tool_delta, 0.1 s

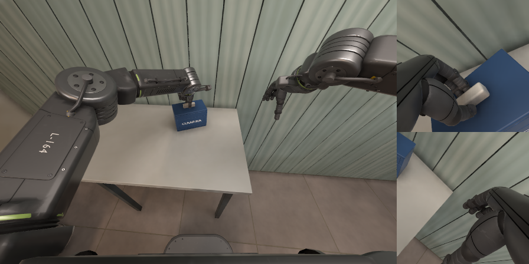R 237 263 352, 0 100 0, 0 0 100, 81, tips 13 -10 103, 18 89 104, 3 90 105, -11 90 102, -24 88 86. L -48 398 552, 1 100 2, 30 2 -95, 11, tips 12 -25 104, 19 -49 105, 6 -49 105, -9 -36 47, -18 -35 43. Base. Camera 526, 0 74 67, 100 0 0

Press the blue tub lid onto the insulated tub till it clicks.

R500501500500500500500 L500499502500500500489t502484495i499509497m499506498r500500500l500500501 B500500500
